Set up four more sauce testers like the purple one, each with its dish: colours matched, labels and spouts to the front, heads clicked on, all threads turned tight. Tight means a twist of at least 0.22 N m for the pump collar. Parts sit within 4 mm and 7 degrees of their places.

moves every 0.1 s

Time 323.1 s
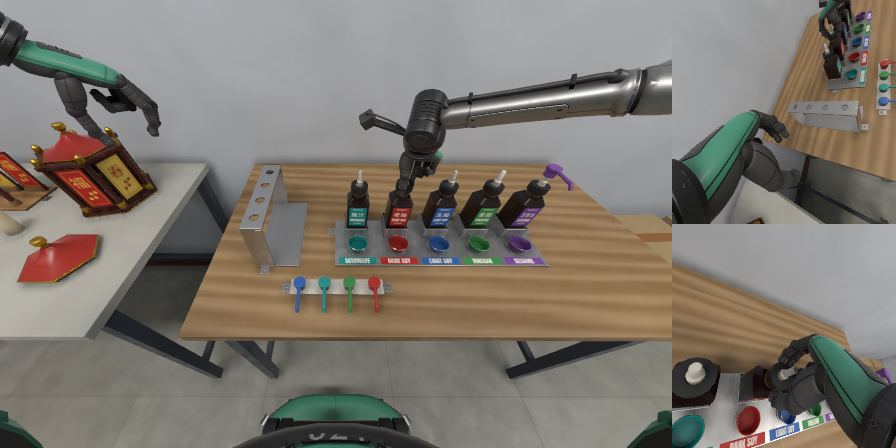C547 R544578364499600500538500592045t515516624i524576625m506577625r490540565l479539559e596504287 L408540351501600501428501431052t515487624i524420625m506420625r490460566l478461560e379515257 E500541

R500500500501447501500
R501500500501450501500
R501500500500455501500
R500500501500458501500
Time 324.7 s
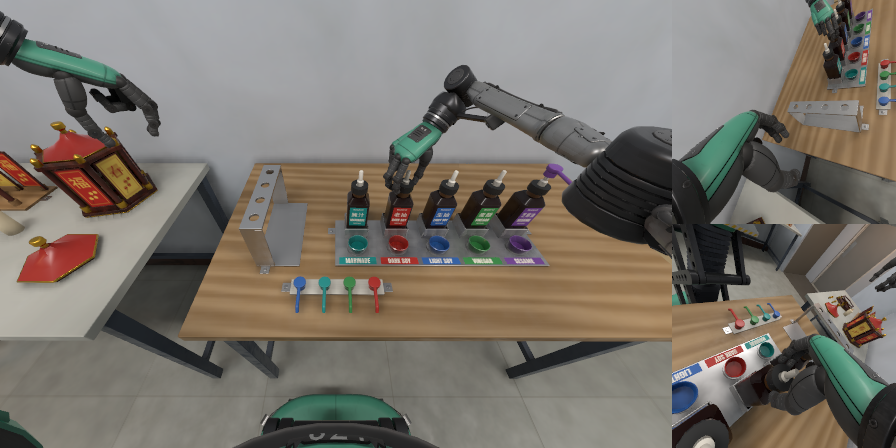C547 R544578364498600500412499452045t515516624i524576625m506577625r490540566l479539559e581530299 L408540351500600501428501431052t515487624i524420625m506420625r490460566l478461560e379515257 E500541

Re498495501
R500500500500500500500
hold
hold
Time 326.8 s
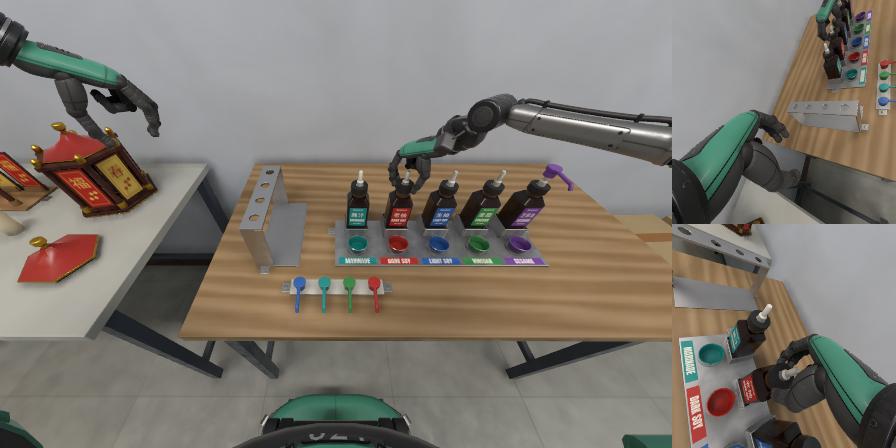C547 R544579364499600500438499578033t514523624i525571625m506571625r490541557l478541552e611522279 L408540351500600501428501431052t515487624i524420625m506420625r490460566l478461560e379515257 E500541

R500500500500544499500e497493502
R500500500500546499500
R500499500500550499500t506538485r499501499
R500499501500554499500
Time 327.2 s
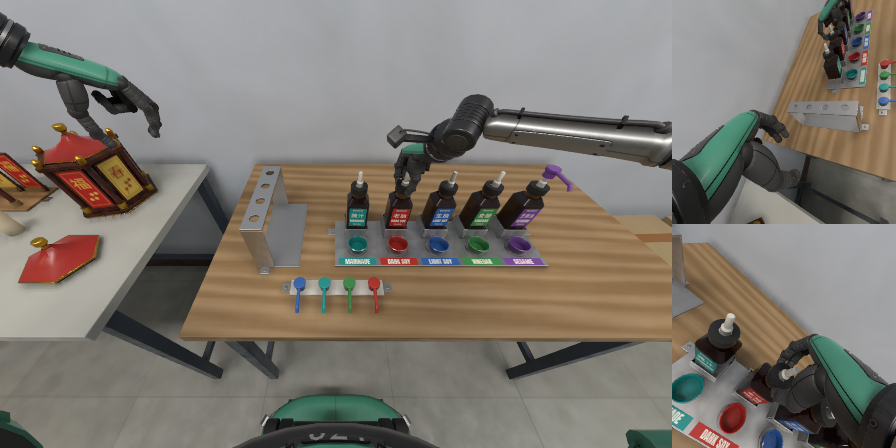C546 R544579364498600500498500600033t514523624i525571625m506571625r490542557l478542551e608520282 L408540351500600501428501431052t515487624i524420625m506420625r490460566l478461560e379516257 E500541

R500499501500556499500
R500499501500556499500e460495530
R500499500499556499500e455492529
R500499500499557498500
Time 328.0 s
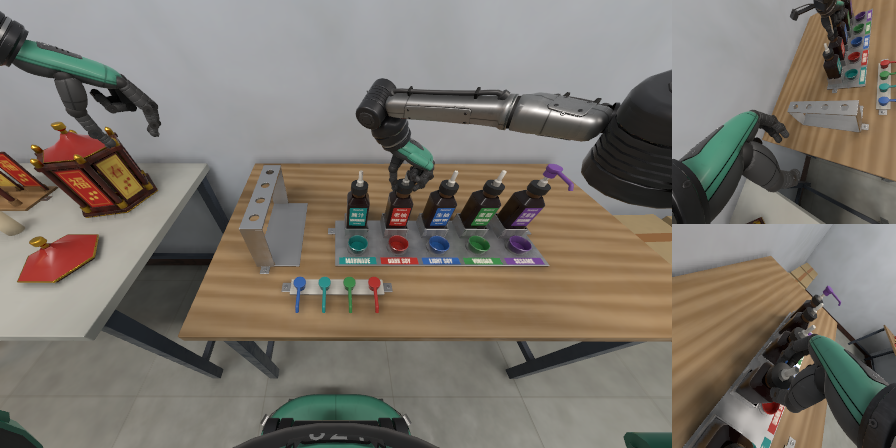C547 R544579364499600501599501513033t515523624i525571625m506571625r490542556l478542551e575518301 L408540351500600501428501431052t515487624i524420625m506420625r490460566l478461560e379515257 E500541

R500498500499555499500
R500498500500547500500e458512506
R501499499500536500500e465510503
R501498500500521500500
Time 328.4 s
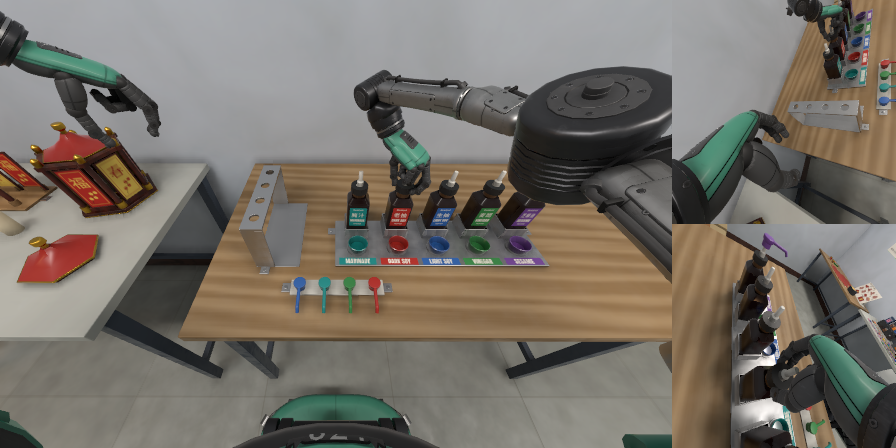C547 R544580364499600500580501440033t515523624i525571625m506571625r490542556l478542551e557521303 L408540351500600501428501431052t515487624i524420625m506420625r490460566l478461560e379515257 E500541

R500497499500509500500
R500498500
R501498500
hold
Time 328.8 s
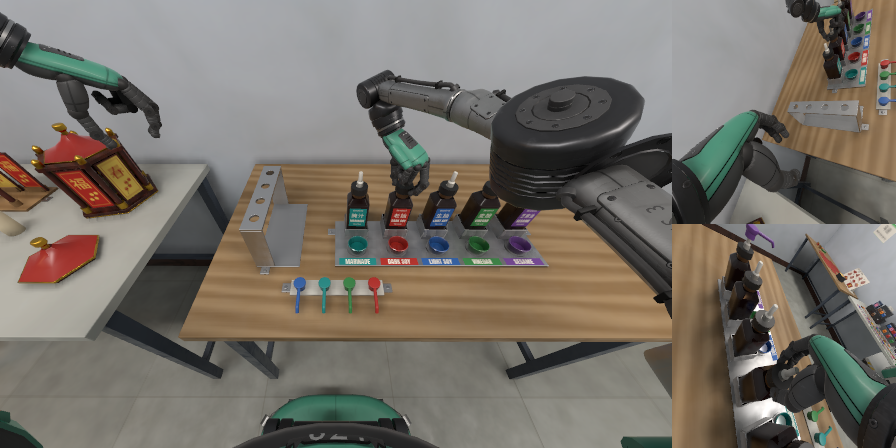C546 R544580365499600500575501434033t515523624i525571625m506571625r490542556l478542551e554522303 L408540351500600501428501431052t515487624i524420625m506420625r490460566l478461560e379516257 E500541

Rt503524493i498488497m500489496
R500498499500499500500t500504500i500498500m500498500
R500498499500498500500t500499500i500501500m500501500
Rt500499500i500501500m500501500
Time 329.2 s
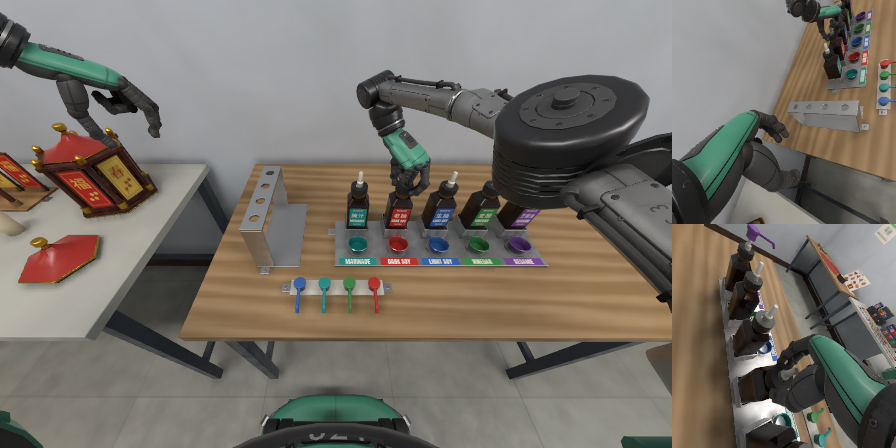C546 R544579365499600500576501435037t515520625i525572625m506572626r490542556l478542551e554522303 L408540351500600501428501431052t515487624i524420625m506420625r490460566l478461560e379516257 E500541

R500499500500494500500t500499500i500502500m500502500
R500499500500484500500t500499500i500502500m500502500e513486498
R500499500501471500500t500495500i500506500m500505500r500499502l500499501
R501500499501458500500t500496500i499505500r500499504l501497503
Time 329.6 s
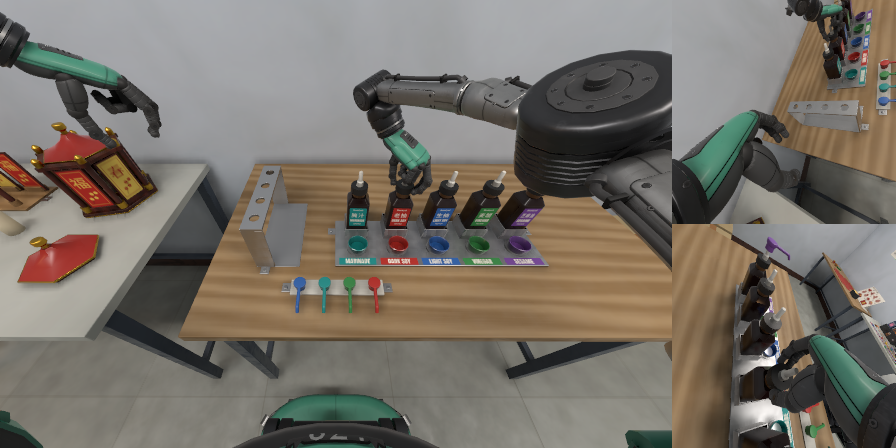C547 R544579365500600501588501453042t515518625i525576625m506575626r490542557l478541551e559517303 L408540351500600501428501431052t515487624i523420625m506420625r490460566l478461560e379516257 E500541

R501500499500450500500t500498500i499502500m500502500l501498505e536472491
R501500499500446500500i499499500r500499506
R500499499500445500500l500500502
R500500499500444500500t500501500i500499500r500499504l500500502e542482482
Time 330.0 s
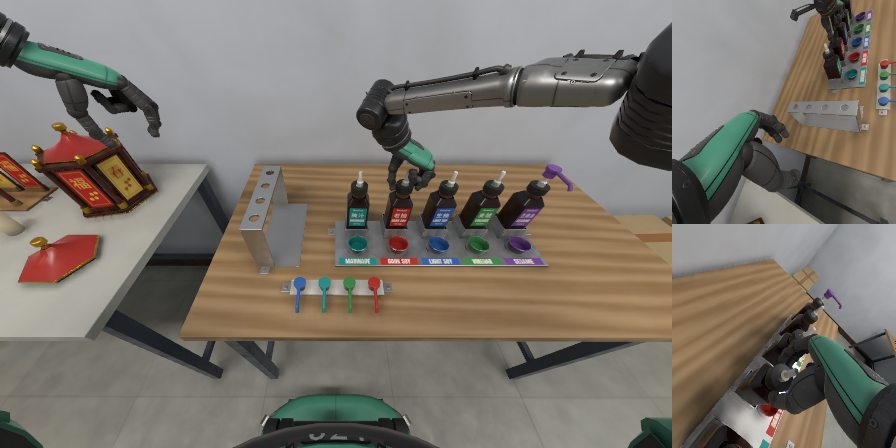C546 R544579365499600501597500525047t515516625i524577625m506577626r490540563l478539556e575507298 L408540351501600501428501431052t515487624i523420625m506420625r490460566l478461560e379516257 E500541

R500500499500445500500r500500502
R500501499500445500500r500500502l501500502e544492477
R499500499500445501500e547504476
R500500499500445501500l500500502
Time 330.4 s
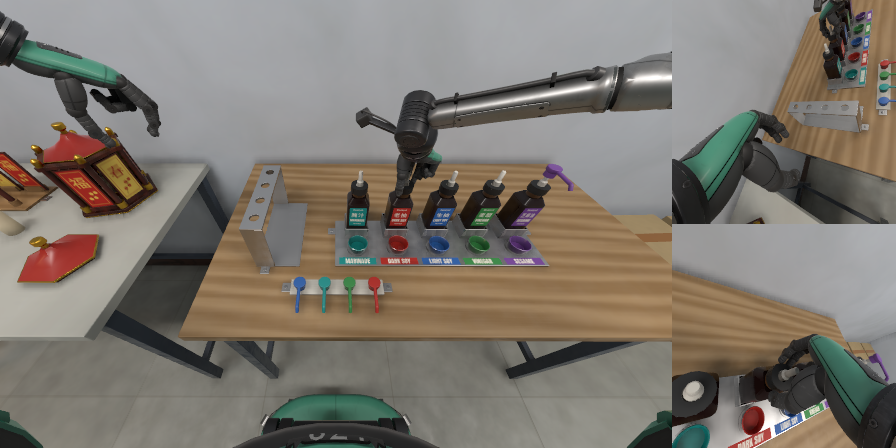C547 R544579365499600501551500586046t515517625i524577625m506577626r490540566l479539558e593504289 L408540351501600501428501431052t515487624i524420625m506420625r490460566l478461560e379515257 E500541

R501500499500446500500l500500501
R501501500500448500500
R500501500500451501500
R500500501500455501500
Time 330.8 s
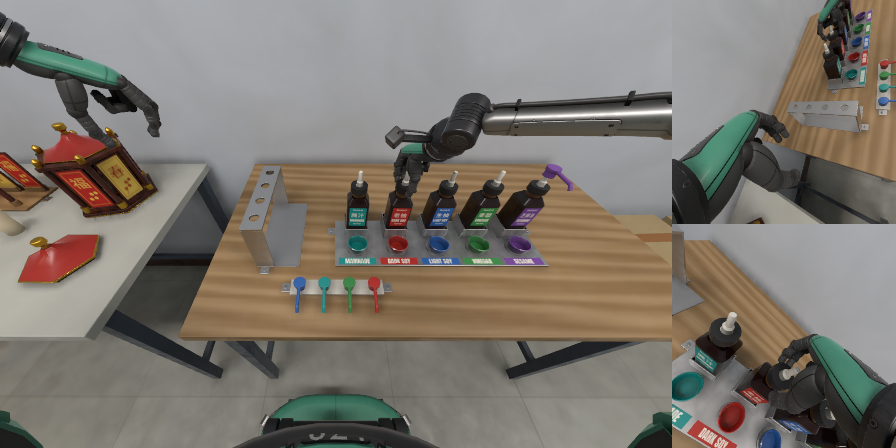C547 R544579364500600500479500598046t515517625i524577625m506577626r490540566l478539559e606510281 L408540351500600501428501431052t515487624i523420625m506420625r490460566l478461560e379516257 E500541

R501500501500459501500
R500500501500460501500
R500500501500458501500e502536506
R501500501500456501500e496541511
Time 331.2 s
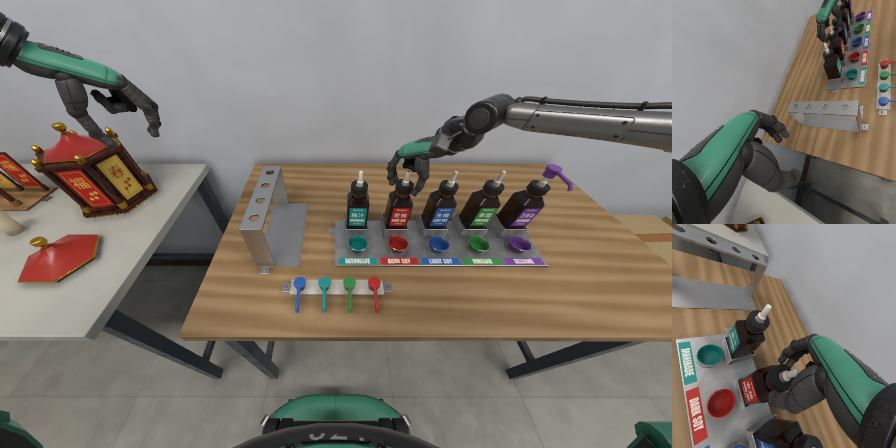C547 R543579365500600501429499570046t515517625i524577625m506577626r490540566l478539559e609519281 L408540351500600501428501431052t515487624i524420625m506420625r490460566l478461560e379516257 E500541

R502502500500452500500
R500500500500448500500
R499500500500445500500
R499500500500444500500
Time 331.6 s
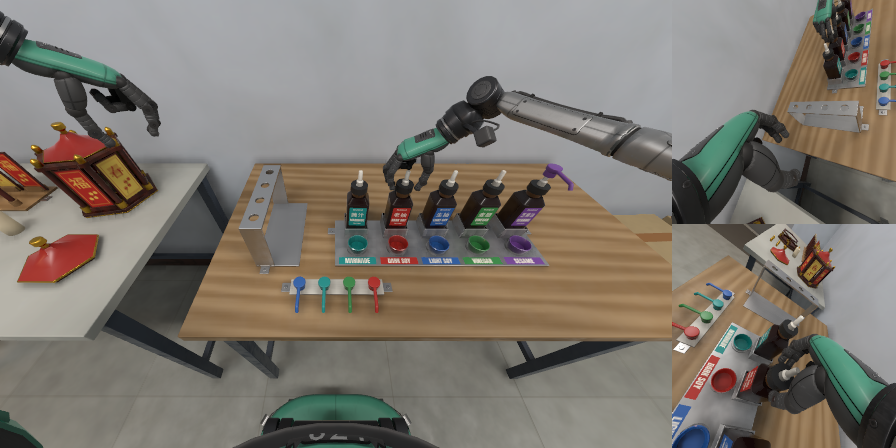C547 R544579365499600500400499507046t515517625i524577625m506577626r490540566l478539559e600529290 L408540351500600501428501431052t515487624i523420625m506420625r490460566l478461560e379515257 E500541

R499500500500451500500
R499500500500462500500
R500500500500477499500
R501499499500489499500
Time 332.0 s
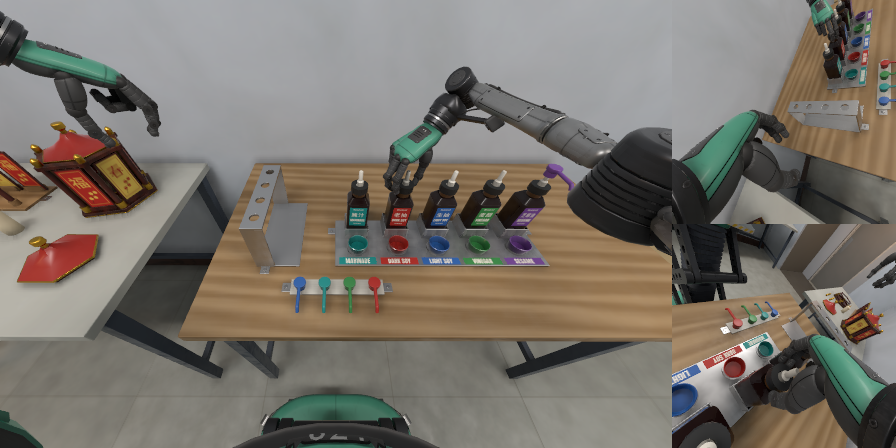C547 R544579365498600500411498454046t515517625i524577625m506577626r490540566l478539559e582531299 L408540351500600501428501431052t515487624i523420625m506420625r490460566l478461560e379515257 E500541

R501499499
hold
hold
hold
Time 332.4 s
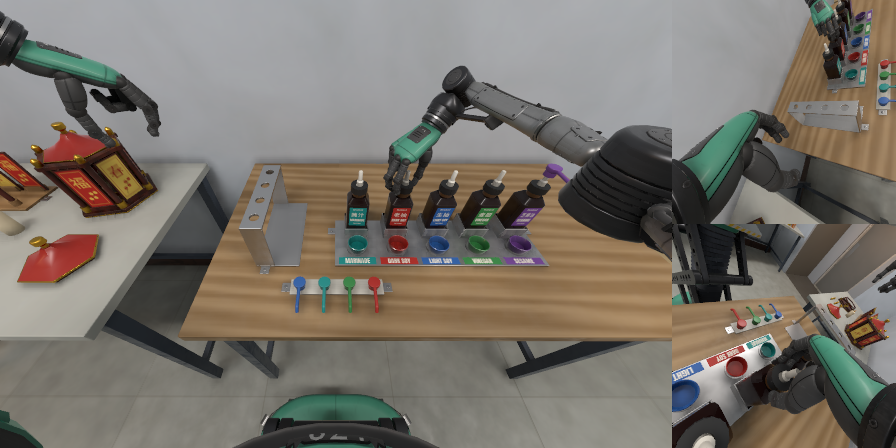C547 R544579365499600500413499451046t515517625i524577625m506577626r490540566l478539559e580530300 L408540351500600501428501431052t515487624i523420625m506420625r490460566l478461560e379515257 E500541

R500500500500501499500t500504500i500496500m500496500
R500500500501502500500t500510500i500490500m500490500e504496500
R501499500501502500500t500505499i500498500m500498499
R500499500500502500500t501515497i499495499m500494498r500500498l500500499
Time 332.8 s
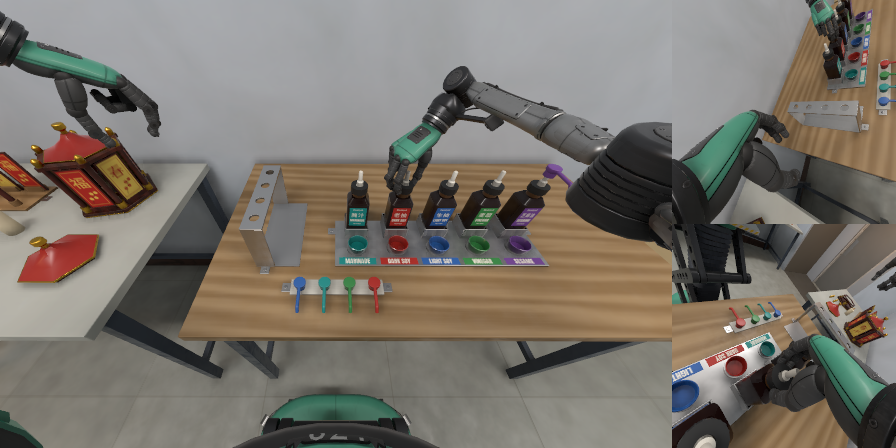C547 R544579365499600501412500453037t515520625i524573626m506572625r490540566l478539559e582529299 L408540351500600501428501431052t515487624i523420625m506420625r490460566l478461560e379515257 E500541

Rt502529491i498488497m500488495r500500497l501500497
R500499500500504500500t504537485i498481494m499482493r500500497
R500499499500513500500t504535486r500500497l501501497
R501499499500524500500t504537486i498479494m500480493r500500497
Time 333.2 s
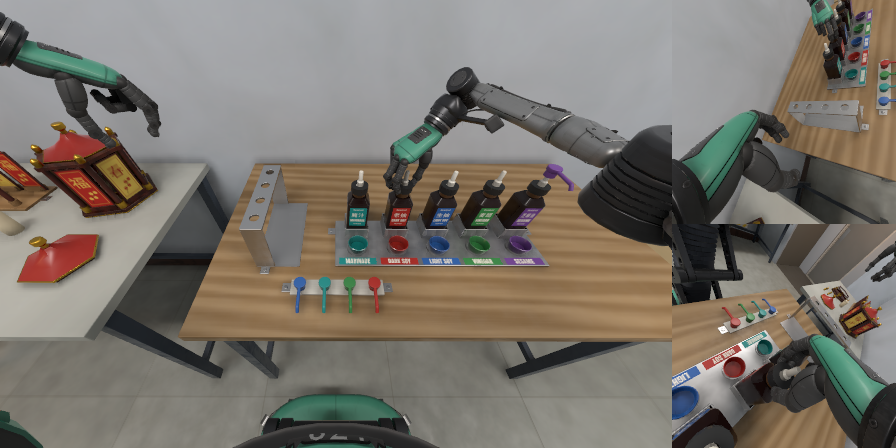C547 R544579365500600500407500464033t515524624i524572625m505572625r490540562l479540556e585530298 L408540351500600501428501431052t515487624i523420625m506420625r490460566l478461560e379515257 E500541

R501499499500538500500r500500497l500500498
R501499499500549500500r500500497l500500498e550495470
R500499499500554500500
R500499499501555501500t505538485r500501497l500501498
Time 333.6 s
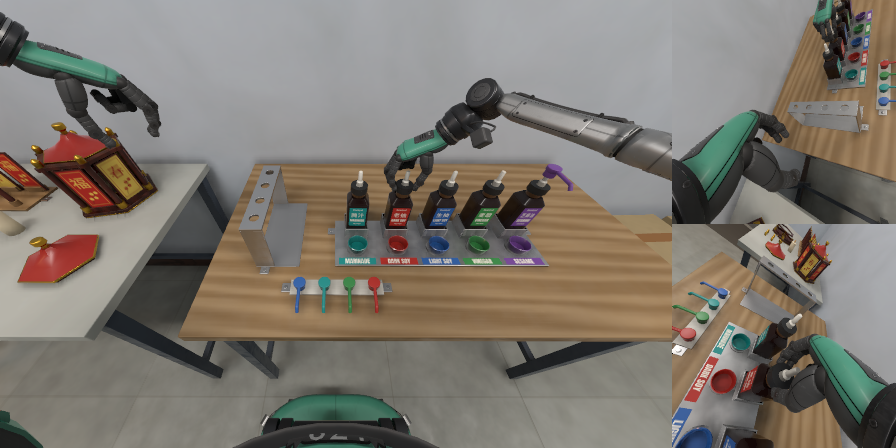C547 R544579365500600500405500531033t514523624i525571625m507571625r490540559l479540553e603528287 L408540351500600501428501431052t515487624i523420625m506420625r490460566l478461560e379515257 E500541

R500499499501551501500e527484475
R500499499500546501500
R499499500500543500500t506538485r500501499l500501499
R499499500500543499500
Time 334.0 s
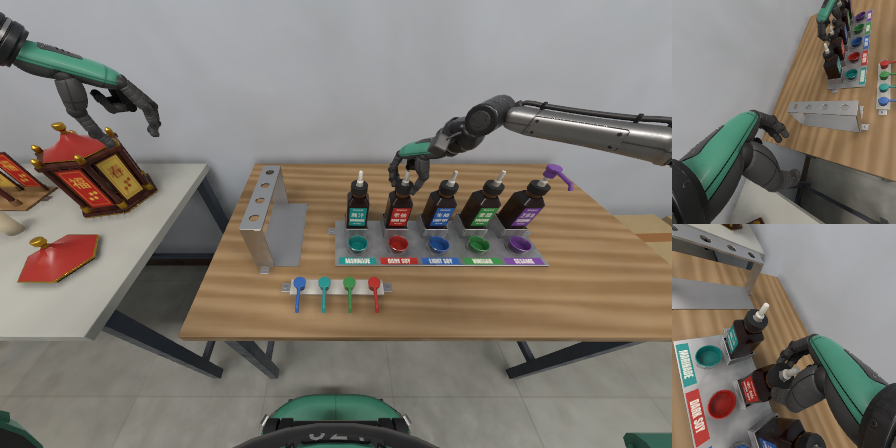C547 R544579364499600500443499582033t514523624i525571625m507571625r490541557l478541552e611522279 L408540351500600501428501431052t515487624i524420625m506420625r490460566l478461560e379515257 E500541

R500499499500543499500
R500499500500546499500r500501499e493497507
R500499500500550499500
R500499500500554499500
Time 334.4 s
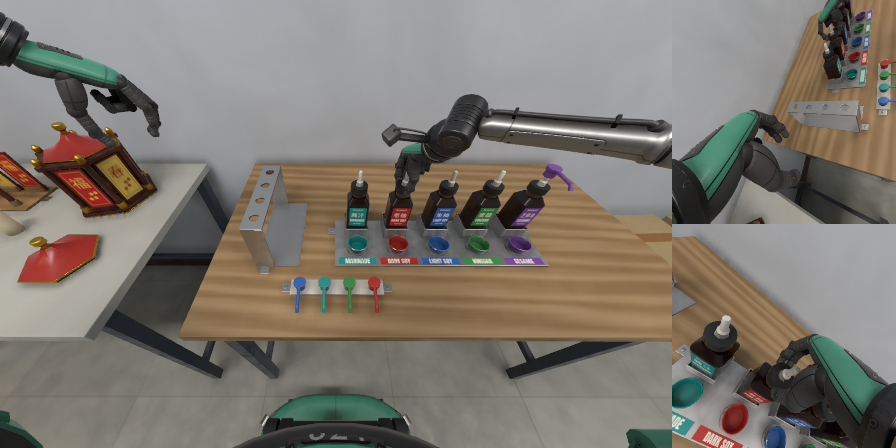C547 R544579364498600500505500600033t515523624i525571625m507571625r490542556l478542551e608520282 L408540351500600501428501431052t515487624i524420625m506420625r490460566l478461560e379515257 E500541

R500499500500556499500e467491527
R500499501500556499500
R500498500500556499500t507538485i496480494r499501499e456495529
R500498500499556499500e453498527
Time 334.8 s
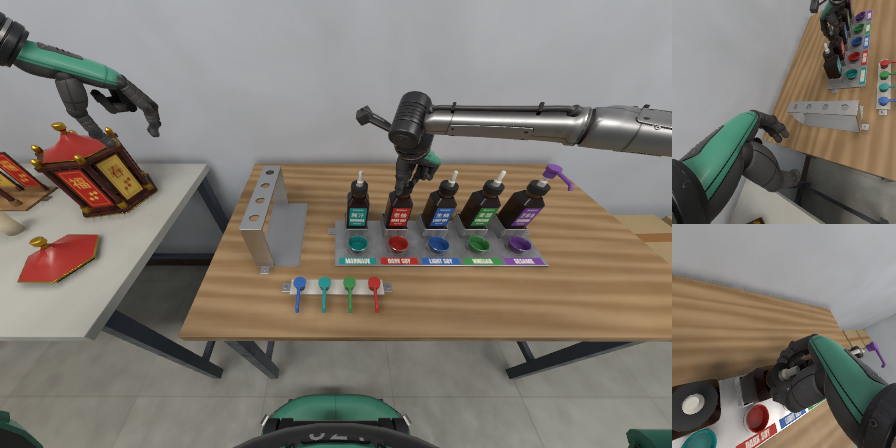C547 R544580364498600501574501567033t516523624i525571625m507571625r490543556l478542551e595518292 L408540351500600501428501431052t515487624i524420625m506420625r490460566l478461560e379515257 E500541

R500498500499557498500
R499498500499556499500e451507521
R499498499499556499500e449502517
R500498500499556499500e447496512
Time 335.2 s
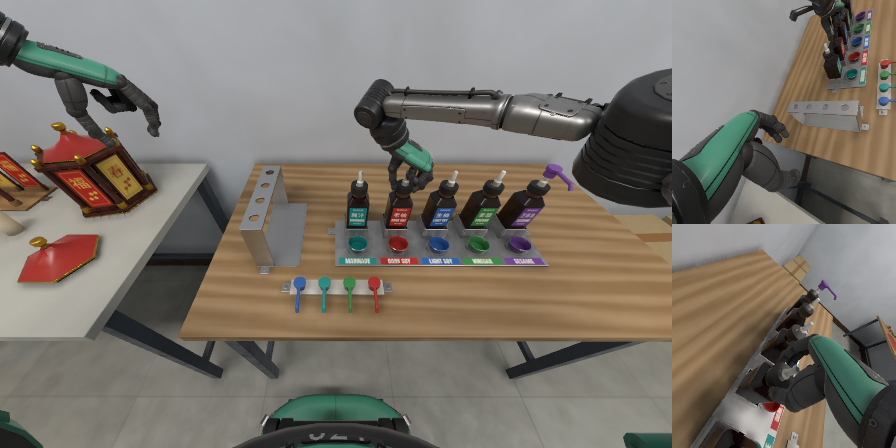C547 R544580364499600501600501495033t518523624i524571625m506570625r490543556l478542551e575519301 L408540351500600501428501431052t515487624i523420625m506420625r490460566l478461560e379515257 E500541

R500498500499556499500
R500497500500548499500e456512507
R500499499499538500500t503538484m499483493e461509503
R500497500500523500500
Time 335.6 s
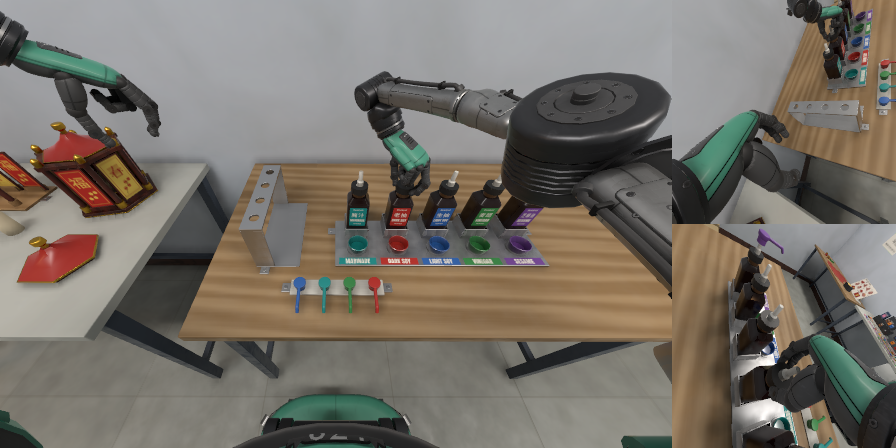C547 R544580364499600500578500437033t518523624i524571625m506570625r490543556l478542551e557522303 L408540351500600501428501431052t515487624i524420625m506420625r490460566l478461560e379515257 E500541

hold
Rt502538485
R501498499500500500500
hold
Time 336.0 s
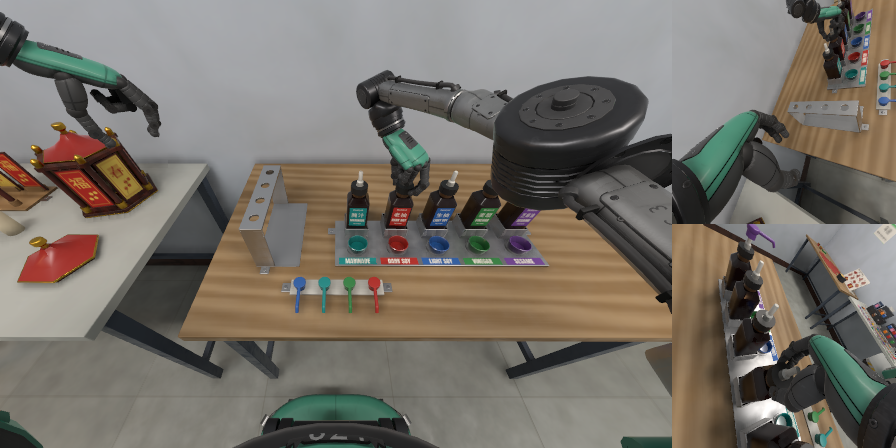C547 R544580364499600500575501434033t517523624i524571625m506570625r490543556l478542551e554522303 L408540351500600501428501431052t515487624i524420625m506420625r490460566l478461560e379515257 E500541

hold
Rt501524493i498487497m500489496
R500498500500499500500t500504500i500498500m500498500
R500498500500498500500t500499500i500501500m500501500
R500498499500496500500t500499500i500502500m500502500
R500498499500487500500i500502500m500502500e510486499
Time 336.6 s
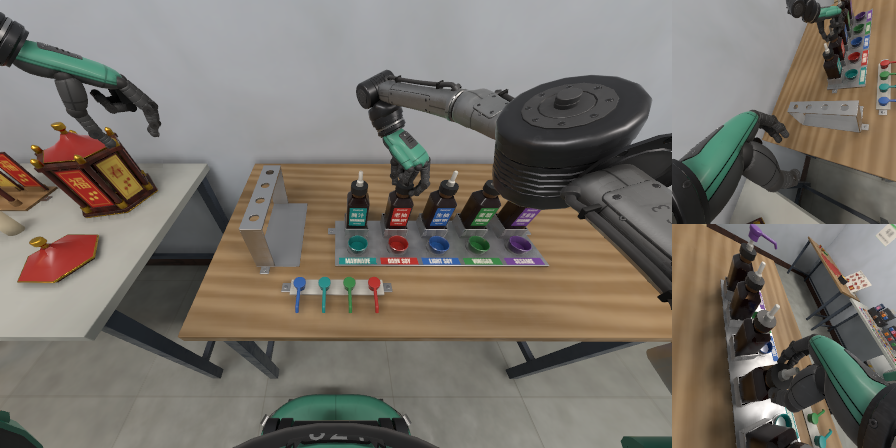C547 R544579365499600500577501436038t517520625i524574625m505572625r490543556l478542551e555522303 L408540351500600501428501431052t515487624i523420625m506420625r490460566l478461560e379515257 E500541

R500499499501476500500t500499500i500502500m500502500
R501500500501462500500t499494500i500505500m500506500r500498502l500499502
R500500500500451500500t498495500i500504500m501505500r500499504l501498503
R501500499500446500500t498497500i500501500m501502500r501497505l501497504e538473488 Le500500500
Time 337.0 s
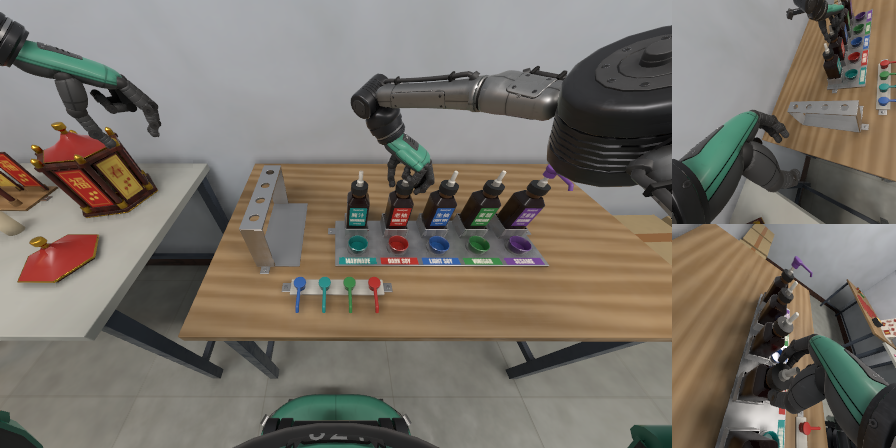C547 R544579365500600501598501480047t517516625i524578625m506578625r490541558l478540553e566513301 L408540351501600501428501431052t515487624i523420625m506420625r490460566l478461560e379515257 E500541

R500500499500445500500t499500500r500499506l501499505
R500500498500445500500
R500500499500444500500i500499500m500499500r500501503l500501503e543485480
R500500499500444500500r500500502l500500502
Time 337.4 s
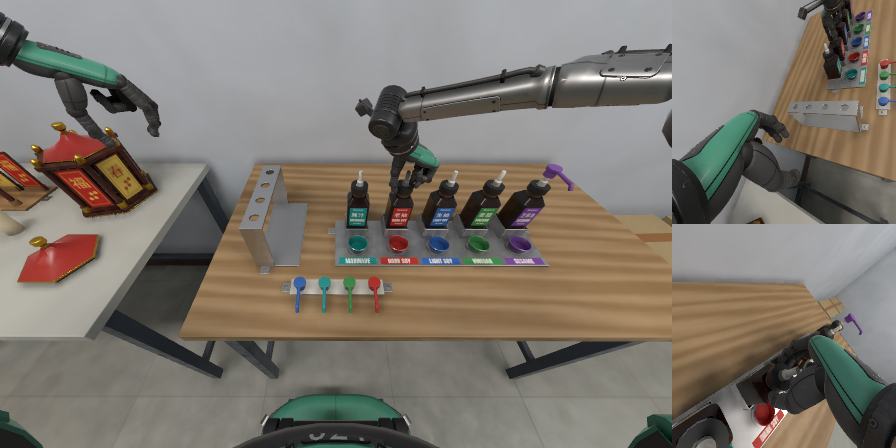C547 R544579365499600501583500556046t516516625i524577625m506577625r490541564l478539558e583504295 L408540351501600501428501431052t515487624i523420625m506420625r490460566l478461560e379515257 E500541

R500500499500445500500r500500502
R500500499500445501500
R500500499500445501500e545516474
R500500499500447501500
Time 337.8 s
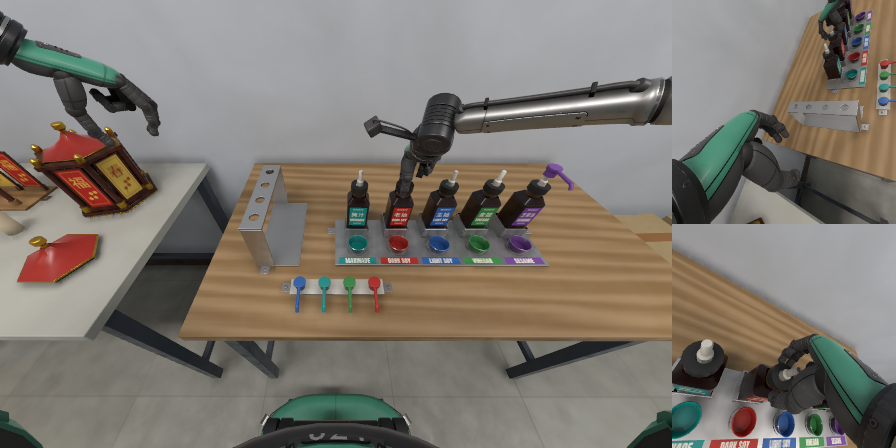C547 R544579364499600500519500598046t516516625i524577625m506577625r490540566l478539559e601506285 L408540351501600501428501431052t515487624i524420625m506420625r490460566l478461560e379515257 E500541

R501501500500450500500
R501501501500454501500
R501500501500458501500
R500500501500460501500
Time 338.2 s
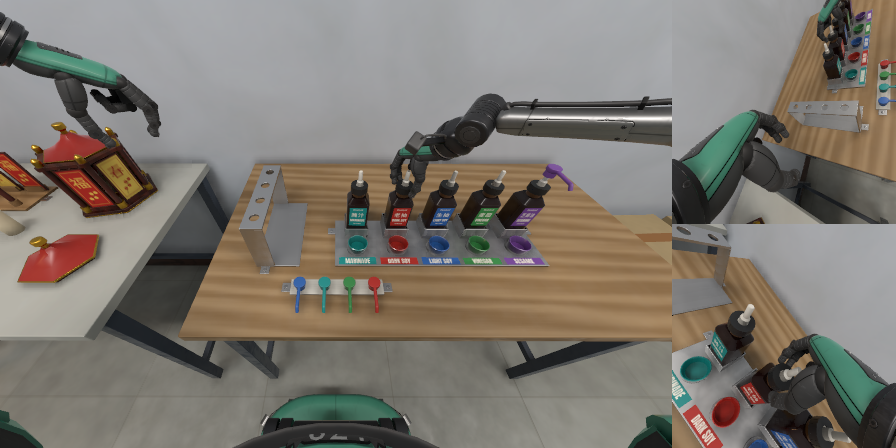C547 R544579364500600500454500589046t516516625i524577625m506577625r490541566l478539559e609513279 L408540351500600501428501431052t515487624i524420625m506420625r490460566l478461560e379515257 E500541

R500500501500459501500e503532504
R500501501500457501500e497540510
R502501500500453500500
R500500500500449500500
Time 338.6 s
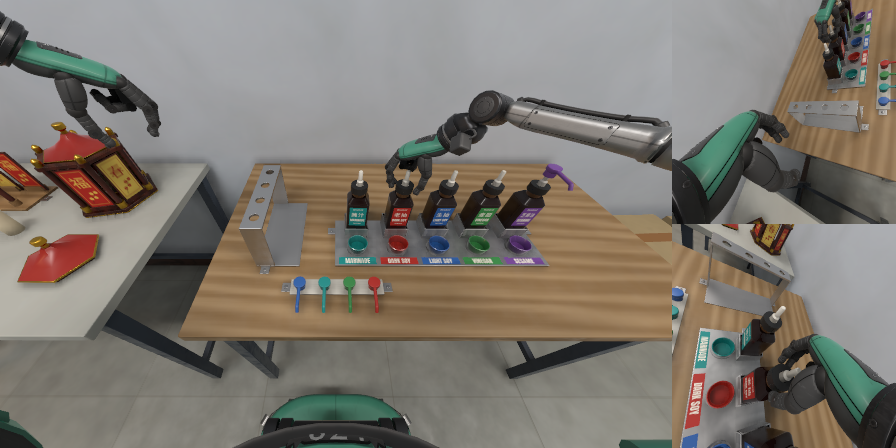C547 R544580365499600500412500548046t516516625i524577625m506577625r490541566l478539559e608526283 L408540351500600501428501431052t515487624i523420625m506420625r490460566l478461560e379515257 E500541

R499499500500450501500
R498500500500458501500
R499500500501471500500
hold
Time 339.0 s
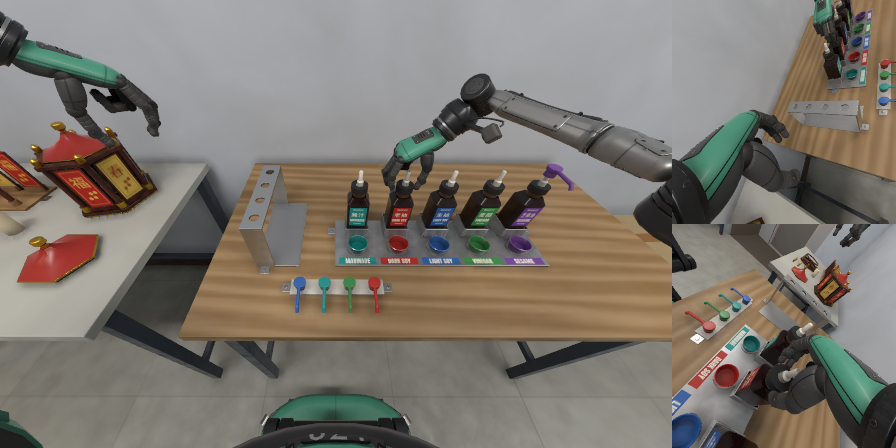C547 R544579365498600500400498491046t516516625i524577625m506577625r490541566l478539559e596530292 L408540351500600501428501431052t515487624i523420625m506420625r490460566l478461560e379515257 E500541

R501500499500496500500
hold
hold
R500500500500501499500t499506500i500495500m500495500
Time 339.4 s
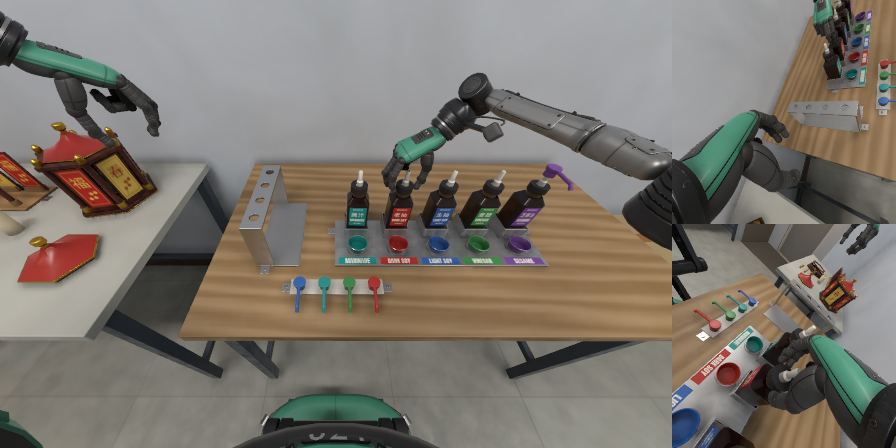C547 R544579365498600500401498487046t516516625i524577625m506577625r490541566l478539559e595530293 L408540351500600501428501431052t515487624i524420625m506420625r490460566l478461560e379515257 E500541

R500500501500502499500t499511500i500489500m500489500
Rt500505499i500498499m500498499
R500499500500502500500t501516496i499495498m500495497r500500498l501500498
Rt503531490i498489497m499489495r500500497
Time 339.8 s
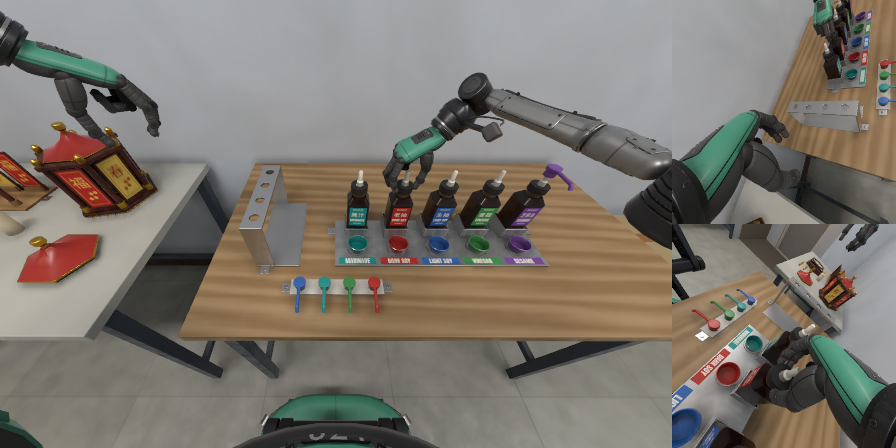C547 R544580365499600500401499490036t515521624i524572625m506573625r490541565l478539559e595530293 L408540351500600501428501431052t515487624i524420625m506420625r490460566l478461560e379515257 E500541

R500499500500504500500t504536486i498482495m499483493r500500497l501500497
R500499500500512500500t503534487r500500497
R500499499500523500500t503536486i498479494m500480493r500500497l501501498e522494484
R501499499500536500500r500500497l501501498
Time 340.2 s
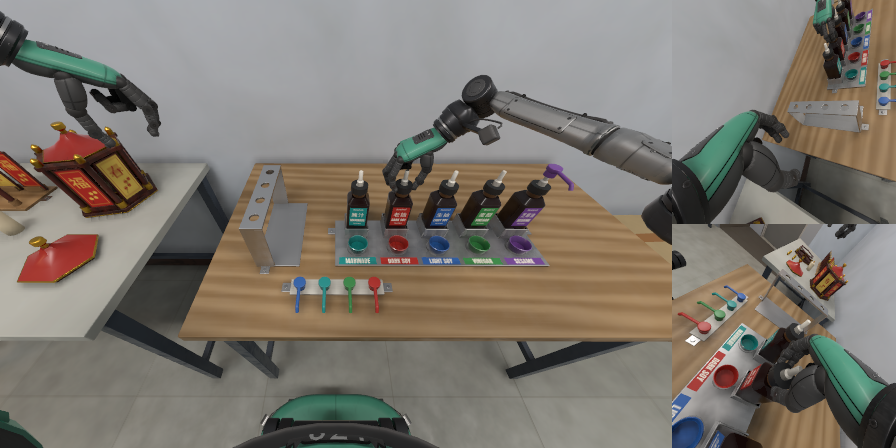C547 R544580365499600500400499507033t515524624i524572625m506573625r490540561l479539556e600530290 L408540351500600501428501431052t515487624i523420625m506420625r490460566l478461560e379515257 E500541

R501499499500546500500t503529490i497484496m500483495r500500497l500500498
R500499499500549500500t504526492i497487497m499485496l500500498
R499499500501547500500t505530490i497485496m499483494r500501497l500500498e517480482
R499499500500545500500t506533488i498483496m499482494l500501498
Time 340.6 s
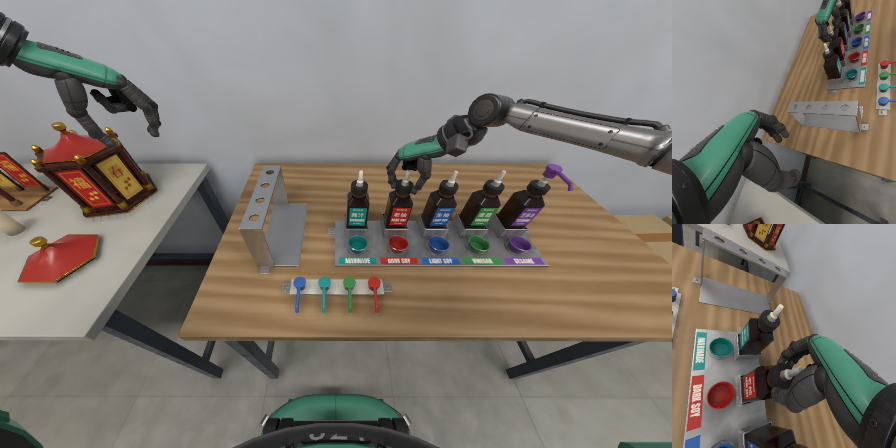C547 R544580365500600500424499565034t514523624i524571625m506572625r490541558l479540553e610524281 L408540351500600501428501431052t515487624i524420625m506420625r490460566l478461560e379515257 E500541

R500499500500544500500t505537486i498481495m499480493
R500499500500545500500r500501499l500501499e499492500
R500499500500549500500l500501499
R500499500500552500500r499501499
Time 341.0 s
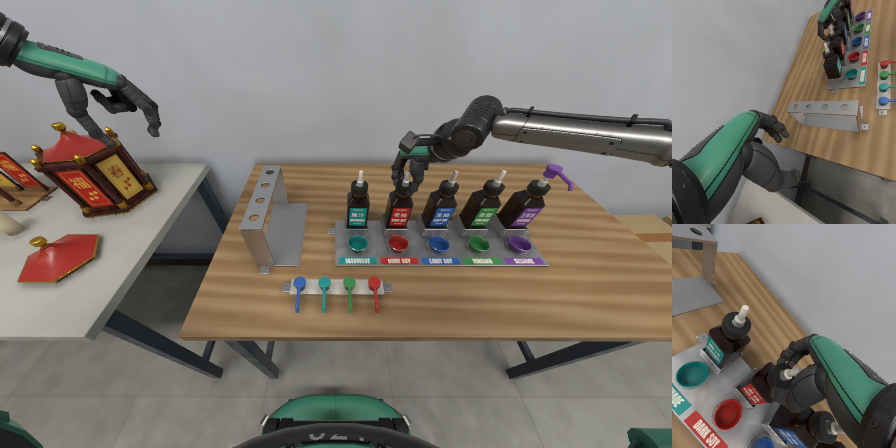C547 R544580364499600500478500598033t515523624i524571625m506572625r490542556l478541551e610519280 L408540351500600501428501431052t515487624i524420625m506420625r490460566l478461560e379515257 E500541

R500499500500554500500
R500499500500555500500
R500498500499555500500
R500498500499555499500e458497528
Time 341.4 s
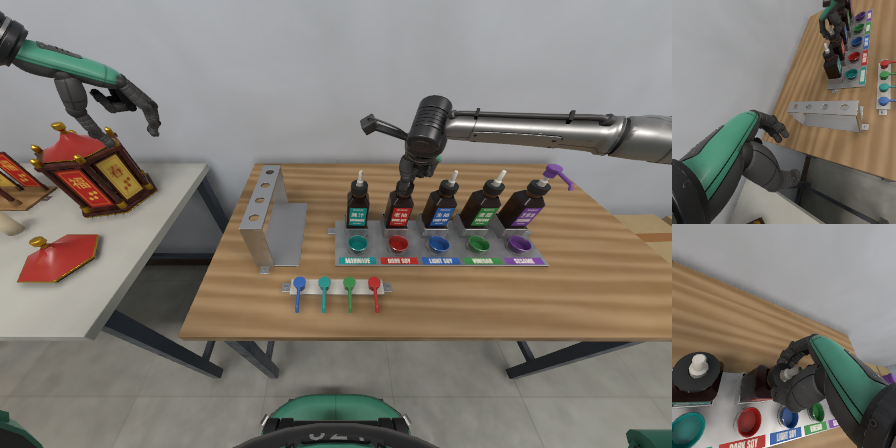C547 R544580364498600501551500586033t515523624i524571625m506572625r490542556l478542551e599519289 L408540351500600501428501431052t515487624i524420625m506420625r490460566l478461560e379515257 E500541

R500499500499555499500e454495526
R499498500499554499500
R499498499499554500500e454506520
R499499499499551500500e454502516
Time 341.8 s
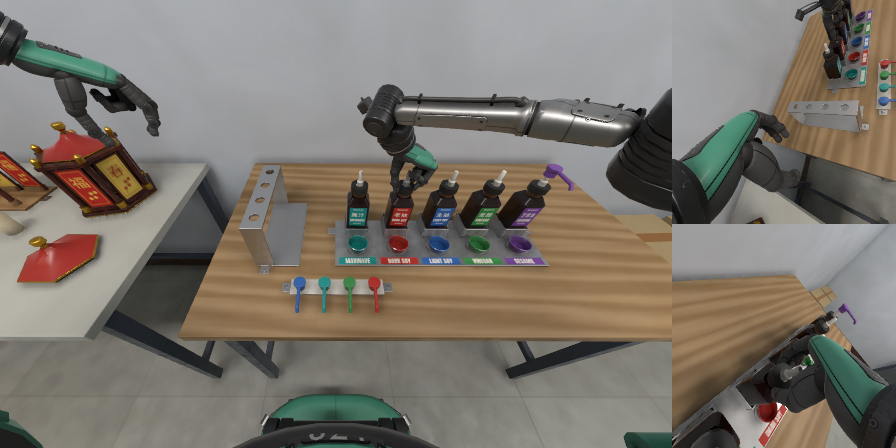C547 R544580364499600501596501527033t513523624i524570625m506572625r490542556l478542551e581519299 L408540351500600501428501431052t515487624i523420625m506420625r490460566l478461560e379515257 E500541

R500498499499542500500t507533488i497484495m500482493r500501500e460495511
R500498498499531500500t511535486i497484495m499480492e469492506
R500498498500517500500t514537485i497484495m499479491
R500498498500507500500t516537485
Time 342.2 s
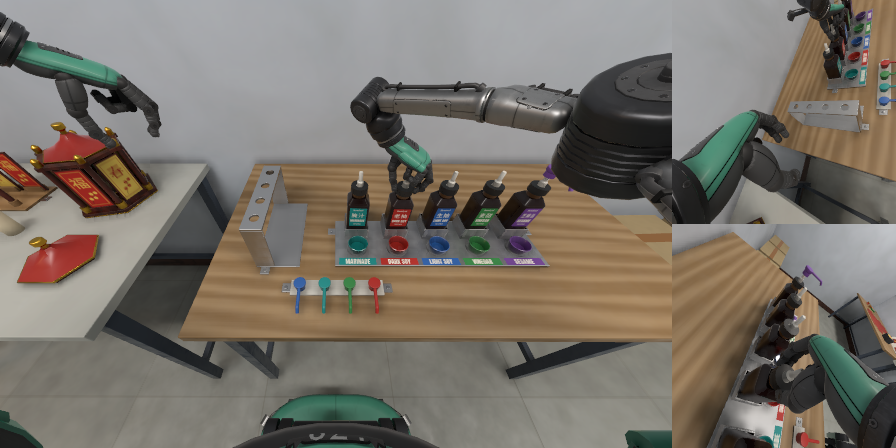C547 R544580365500600501598500483032t507524623i524568624m507573625r490543556l478542551e568517302 L409540351500600501428501431052t515487624i523420625m506420625r490460566l478461560e379515256 E500541

Rt517537485m498478491
hold
Rt513527492i497489497m498484495 L501500498t500497500i500503500m500503500
Rt504508499i499497499m499495499 L508504496500502500500t500495500i500505500m500505500
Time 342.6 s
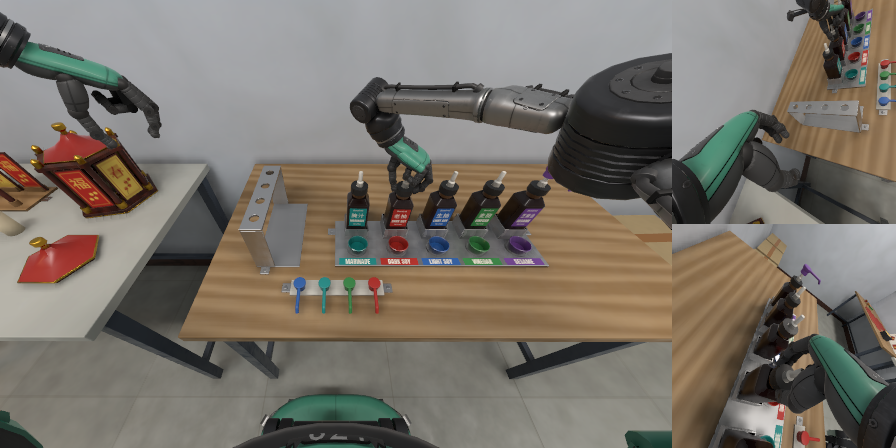C547 R544580365500600501598500482032t507524623i525568625m508573625r490543556l478542551e568518302 L409540350500600501427501431049t515485624i523421625m506421625r490460566l478461560e379516257 E500541

Rt500499500i500501500m501500500 L518509494500504500500t500495500i500505500m500505500
Rt500499500i500502500m500501500 L530516490500506500500t500499500i500501500m500501500
Rt501499500i500502500m500502500 L539522488500507500500t500490499i500505499m500505499r500500499l500500499
Rt501499500i500502500m500502500 L545526486500508500500t500498500i500502500m500502500r500500501l501500500
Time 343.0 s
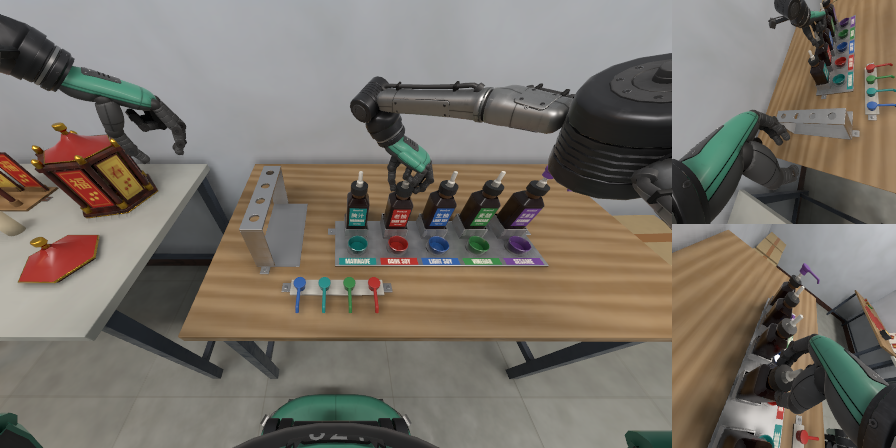C546 R544580365500600501598501481038t507521624i525570625m508576626r490543556l478542551e568518302 L422548347500600501422500438036t515478624i523427625m506427625r490460565l478461559e378517256 E500541

Rt502493499i500506500m500506499r500499502l500499501 L548527486500509499500t500491499i500505500m500505499r500500499l501500499
Rt505489500i499512501m499508500r500497503l500499504 L549527486500509499500t500503500i500499500m500499500r500500501l501500500
Rt506493501i499512501m498505500r500498506l500499503 L548527486500509500500
Rt505498501i499505500m498500500r500499504l501499505 L548527486500509500500i500498500m500498501e505500510
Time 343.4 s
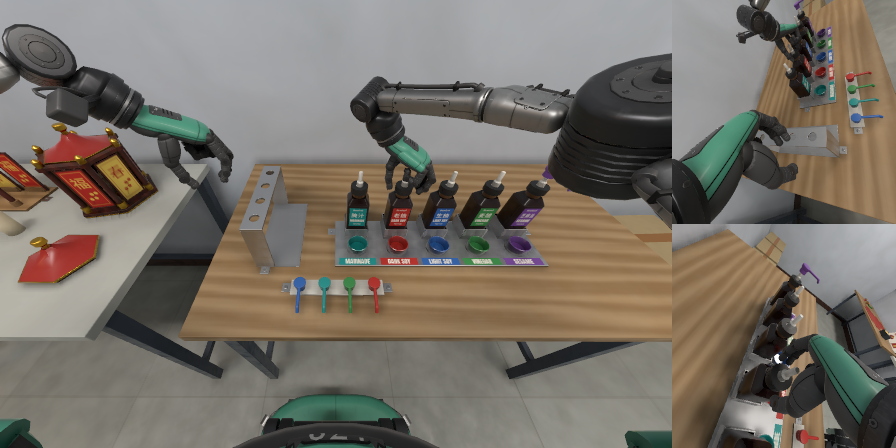C546 R544580365499600500598501481056t512512624i524583626m507583626r490540561l478540554e568518302 L442559342500600501414500448037t515479624i523427625m506427625r490460566l479461559e379519258 E500541

R500498500i499499500r500500503 L549527486500510499500e507499514
R500490500t502501500r500500502l500500503 L548526486500510499500e507499518
R500480500t501501500m500499500r500500502l500500502e499486498 L548527486500509499500e511500519
R501466500i500499500r500500502e497475496 L548527486500509500500
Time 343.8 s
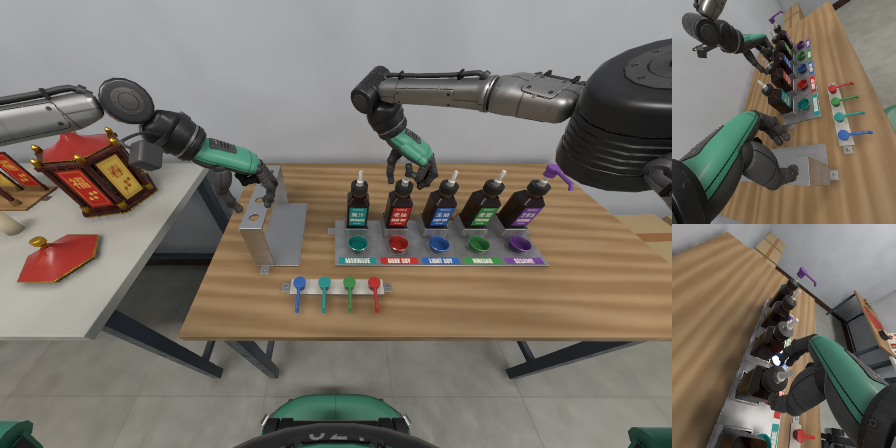C547 R544574364499600501598501481053t515513624i523581626m506581625r490540564l478540558e568515301 L462570336500600500408500460039t515480624i524426625m506426625r490460566l479461559e382519265 E500541

R503455499500498500500r500500502e499469493 L548526486501509500500
R511451497500491500500r500500502l501500501e512465487 L548527485501509499500
R522453494500482500500e528465482 L548527485500509499500
R532461491500474500500l501499501 L549527485500509500500
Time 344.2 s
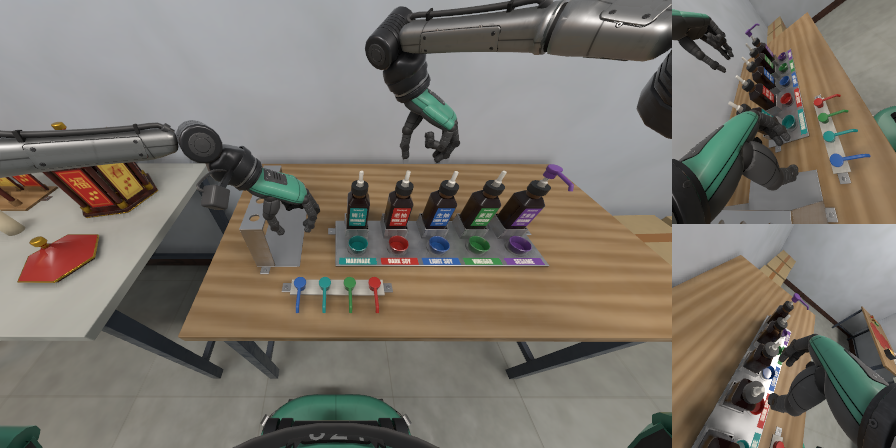C547 R550555363500600501600501498052t515513624i523580626m506580625r490540566l479540559e573501297 L482582330500600500404500473039t515480624i524426625m506426625r490460566l479461559e390519276 E500541

R539471489500469500500 L549527486500509500500
R541479489500466500500 L549526487501509499500
R540484489500466500500 L548526487501509499500e533507528
R539488489500466500500 L548526486500509499500e538508528
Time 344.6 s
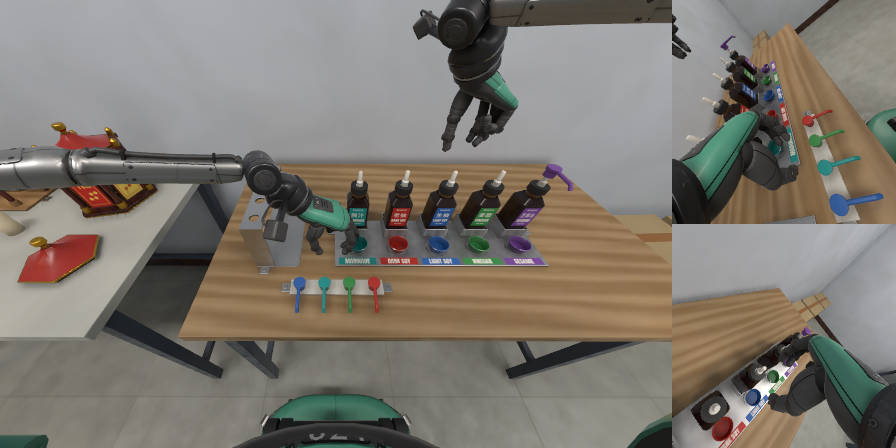C547 R566547359499600501590500544052t515513624i523580626m506580625r490540566l479539560e596496283 L501593325500600501401500485039t515480624i524426625m506426625r490460566l479461559e402522289 E500541

R539489489500466500500 L547527486500509500500e540510526
R540490489499466500500 L546526487501509500500e538514522
R541490489500466500500 L542523488501508499500e537514518
R540491489500466500500 L533517491500506499500
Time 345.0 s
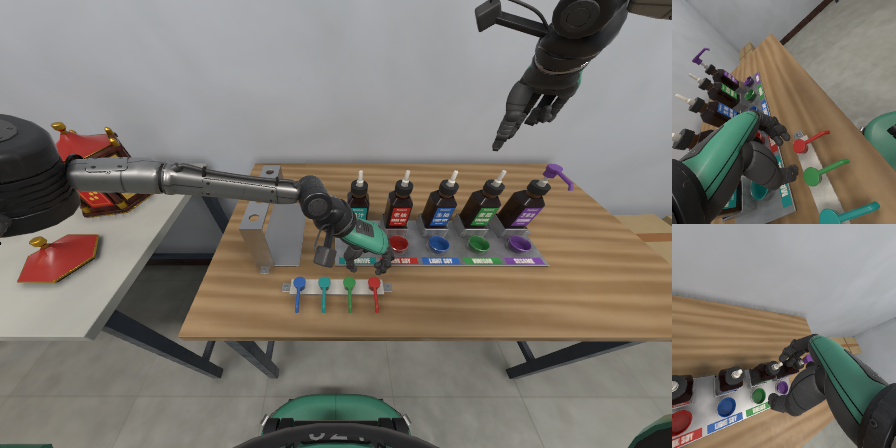C547 R582543354499600501559500581052t515513624i523580626m506580625r490540566l479539560e615501266 L520603320500600500400500498039t515480624i524426625m506426625r490460566l479461559e418526298 E500541

R537491489500468500500 L521512494500504500500
R530492491500474500500 L510505497
R521494494500481499500 L503502498501501499500
R511497497500490499500 L500500500
